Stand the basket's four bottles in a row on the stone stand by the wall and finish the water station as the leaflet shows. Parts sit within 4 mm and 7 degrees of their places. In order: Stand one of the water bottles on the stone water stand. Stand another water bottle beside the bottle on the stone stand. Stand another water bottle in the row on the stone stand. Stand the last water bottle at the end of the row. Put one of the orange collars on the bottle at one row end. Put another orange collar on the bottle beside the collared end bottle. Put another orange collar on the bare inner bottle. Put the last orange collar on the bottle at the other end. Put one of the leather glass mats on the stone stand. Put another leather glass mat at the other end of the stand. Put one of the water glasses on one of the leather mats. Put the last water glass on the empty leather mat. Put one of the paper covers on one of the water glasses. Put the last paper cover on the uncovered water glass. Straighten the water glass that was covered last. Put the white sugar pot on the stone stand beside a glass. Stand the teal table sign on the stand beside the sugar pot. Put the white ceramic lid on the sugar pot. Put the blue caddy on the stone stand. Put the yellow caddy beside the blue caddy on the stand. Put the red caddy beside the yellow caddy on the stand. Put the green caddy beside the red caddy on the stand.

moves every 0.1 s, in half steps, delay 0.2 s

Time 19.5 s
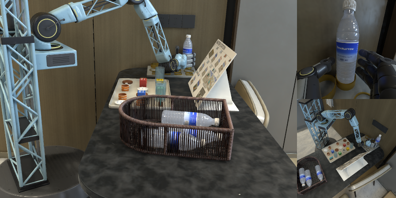C520 R566611774552497586586501448067t500454675i530544678m500544678r470543678e480510701

R500456500e498458501
R499448498e497450500
R500446500e496448498
R500456500e499458498
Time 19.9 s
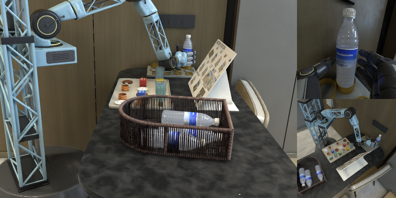C520 R566604774552497586586501448066t500454675i530544678m500544678r470543678e479502701

R500464500e500464500
R500468500e503466500
R500478500e504476502
hold
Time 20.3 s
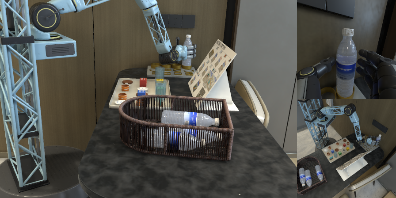C520 R566595774552497586586501448066t500454675i530544678m500544678r470543678e479493701

hold
hold
hold
R499496496
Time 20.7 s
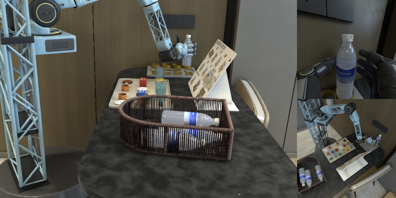C520 R566594774552497586586501448066t500454675i530544678m500544678r470543678e480492701

R492486481
R484472459498502501500
R481468426491508502500
R480470396484514502500
